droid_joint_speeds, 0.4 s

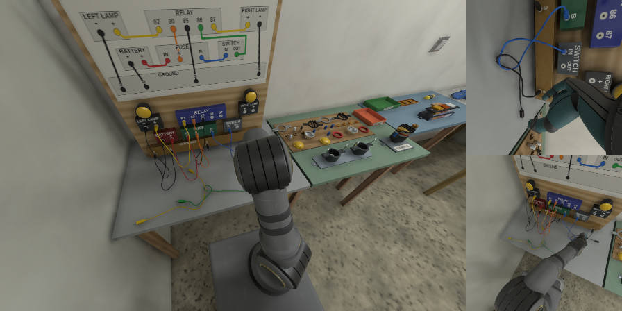R joints -34 21 -47 120 7 -5 -42, 531 -126 112, 18 -62 -76, 96 29 -1, 30, tips 13 10 104, 13 69 106, 5 36 63. Torso joints 518. Base. Head -15 48. Camera 16 138 668, 65 -17 -74, -26 -97 0

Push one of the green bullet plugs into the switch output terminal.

[-0.95, 0.94, -0.89, 0.01, 0.65, 0.62, 0.60, 0.63, 0.000, 0.000, 0.000, 0.000, 0.000, 0.000, 0.000, 0.000, 0.000, 0.000, 0.000, 0.000, 0.000, 0.00, 0.00]
